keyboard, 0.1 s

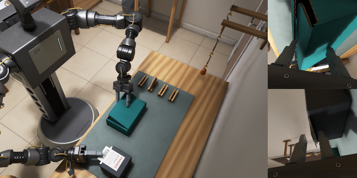R -133 1005 347, 100 0 -2, 0 100 -1, 25. L -31 982 646, -1 81 -58, 81 -34 -48, 61. Base. Camera 1090, 3 80 60, 100 -3 0

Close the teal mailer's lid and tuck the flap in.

L> a1 f1 i1 j3 x1
